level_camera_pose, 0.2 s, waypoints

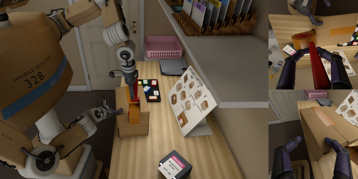R -128 657 715, 29 52 81, 94 -2 -33, 68, tips 0 -43 146, 0 41 146. L -18 498 638, 7 99 13, -4 -13 99, 15, tips 0 16 146, 0 -16 145. Base. Camera 872, -1 60 80, 100 2 0
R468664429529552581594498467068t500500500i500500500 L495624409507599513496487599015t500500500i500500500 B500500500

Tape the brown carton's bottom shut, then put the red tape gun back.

R468666428528553580594500467069i500501501 L495621412507599513496487599000t500474487i500538478
